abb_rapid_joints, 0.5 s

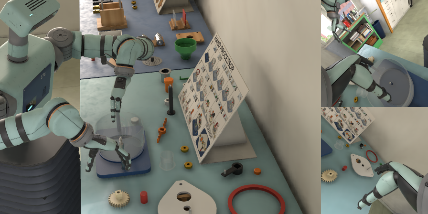R joints 100 99 -67 102 128 -76 25, 541 -348 230, 0 0 -100, 91 42 0, 81, tips 13 -10 103, 18 89 104, 3 89 105. L joints 86 42 -42 113 123 -99 39, 423 -6 165, -11 3 -99, -18 98 5, 61, tips 13 11 103, 13 -89 104, 5 -37 66. Torso joints 154. Base. Camera 1019 -1280 1082, -28 79 -55, 95 31 -4
T_ROB_R: MoveAbsJ [99.8,99.2,-67.1,101.9,127.7,-76.1,25.4], vmax, fine, tool0;
T_ROB_R: g_MoveTo 80.6;
T_ROB_R: Set_thumb [12.6,-10.3,103.3];
T_ROB_R: Set_index [17.8,89.0,104.3];
T_ROB_R: Set_middle [3.4,89.5,105.3];
T_ROB_L: MoveAbsJ [86.3,42.5,-41.6,113.2,122.9,-98.6,38.9], vmax, fine, tool0;
T_ROB_L: g_MoveTo 61.2;
T_ROB_L: Set_thumb [12.6,10.5,103.2];
T_ROB_L: Set_index [13.2,-89.4,103.7];
T_ROB_L: Set_middle [4.7,-37.1,66.0];
Set_torso [154.1];
Set_base [0.0,0.0,0.0];

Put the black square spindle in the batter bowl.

T_ROB_R: MoveAbsJ [99.8,99.2,-67.1,102.0,127.7,-76.1,25.6], vmax, fine, tool0;
T_ROB_R: Set_thumb [12.6,-10.2,103.3];
T_ROB_L: MoveAbsJ [80.9,51.9,-36.8,114.3,126.8,-99.0,32.3], vmax, fine, tool0;
T_ROB_L: g_MoveTo 34.2;
T_ROB_L: Set_thumb [12.8,-6.7,104.4];
T_ROB_L: Set_index [12.4,-66.3,105.0];
T_ROB_L: Set_middle [4.9,-36.6,63.1];
Set_base [0.1,0.1,0.0];
